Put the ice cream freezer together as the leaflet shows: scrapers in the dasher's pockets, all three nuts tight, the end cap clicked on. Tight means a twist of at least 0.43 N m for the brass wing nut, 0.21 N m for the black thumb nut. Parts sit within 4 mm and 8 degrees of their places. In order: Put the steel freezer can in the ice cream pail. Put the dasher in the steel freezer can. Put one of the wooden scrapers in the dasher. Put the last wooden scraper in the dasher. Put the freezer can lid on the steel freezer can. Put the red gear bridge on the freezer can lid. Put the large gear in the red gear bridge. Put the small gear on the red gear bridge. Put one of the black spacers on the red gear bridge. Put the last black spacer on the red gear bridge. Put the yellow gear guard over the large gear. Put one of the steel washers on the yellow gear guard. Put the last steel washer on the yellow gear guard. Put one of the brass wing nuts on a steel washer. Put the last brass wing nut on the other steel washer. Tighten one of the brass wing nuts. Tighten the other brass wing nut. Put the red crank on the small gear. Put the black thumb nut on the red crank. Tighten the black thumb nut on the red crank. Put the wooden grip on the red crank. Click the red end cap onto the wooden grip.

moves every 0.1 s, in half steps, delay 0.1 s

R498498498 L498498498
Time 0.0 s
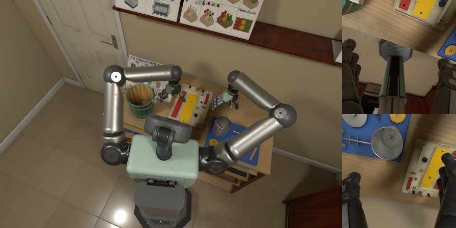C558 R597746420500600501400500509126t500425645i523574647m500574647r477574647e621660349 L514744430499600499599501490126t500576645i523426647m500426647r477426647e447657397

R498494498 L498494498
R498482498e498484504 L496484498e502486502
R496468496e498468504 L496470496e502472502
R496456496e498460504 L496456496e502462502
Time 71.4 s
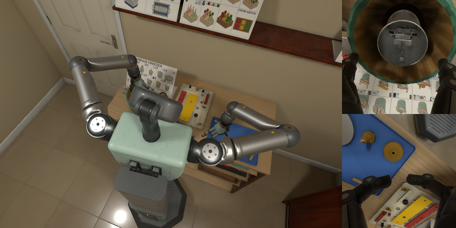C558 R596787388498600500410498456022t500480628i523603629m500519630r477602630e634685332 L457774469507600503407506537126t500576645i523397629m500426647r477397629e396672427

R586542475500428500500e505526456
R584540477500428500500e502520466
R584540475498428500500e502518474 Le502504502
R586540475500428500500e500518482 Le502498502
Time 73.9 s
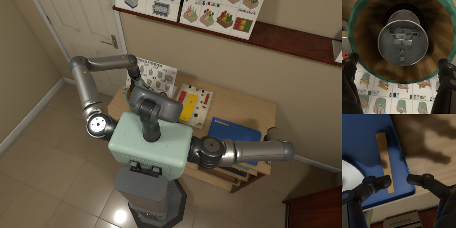C558 R668823370505600496580494440022t500480628i523603629m500519630r477602630e634698328 L457774469507600503407506537126t500576645i523397629m500426647r477397629e396673427

hold
R496500500
R496504500
R496506500
R496508498
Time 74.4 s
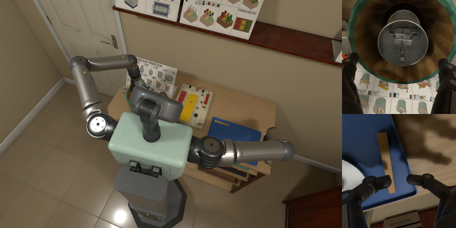C558 R668824370505600496580494440022t500480628i523603629m500519630r477602630e634699329 L457774469507600503407506537126t500576645i523397629m500426647r477397629e396673427

R498508498
R498508500
R498508500
R496508500
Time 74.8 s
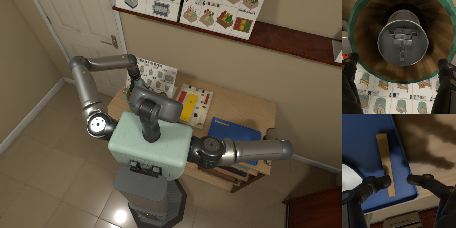C558 R668827370505600496580494440022t500480628i523603629m500519630r477602630e633700330 L457774469507600503407506537126t500576645i523397629m500426647r477397629e396673427

R496506500
R496508500
R496508500
R498496498t500499501
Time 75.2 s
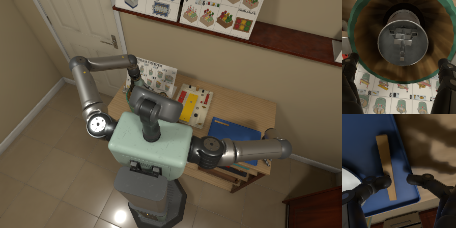C558 R667829370505600496580494440021t500480627i523603629m500519630r477602630e633701331 L457774469507600503407506537126t500576645i523397629m500426647r477397629e396673427

Rt500498502
hold
hold
hold
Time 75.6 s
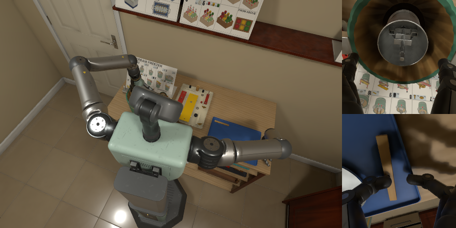C558 R667828370505600496580494440022t500480629i523603629m500519630r477602630e633701331 L457774469507600503407506537126t500576645i523397629m500426647r477397629e396673427

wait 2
R498500498
R498500500
R498500506t500499501
R496500514
R496500518
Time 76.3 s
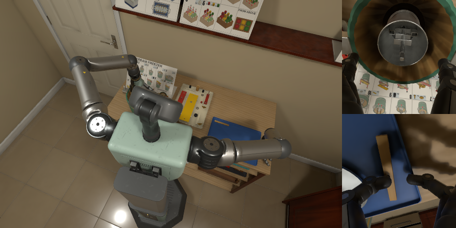C558 R667829372505600496580494440021t500480628i523603629m500519630r477602630e633702332 L457774469507600503407506537126t500576645i523397629m500426647r477397629e396673427

R496500520t500499502
R496500520
R498500518
R496500518t500498502
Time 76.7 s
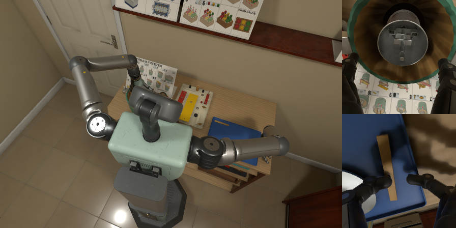C558 R667828376505600496580494440021t500480628i523603629m500519630r477602630e632703336 L457774469507600503407506537126t500576645i523397629m500426647r477397629e396673428

R496500520
R496500520t500497502
R496500520
R496500520
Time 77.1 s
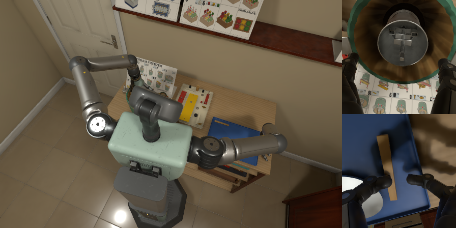C558 R667828381505600496580494440021t500480629i523603629m500519630r477602630e631703339 L457774469507600503407506537126t500576645i523397629m500426647r477397629e396673427

R498500518t500497502
R496500512t500497502
hold
hold
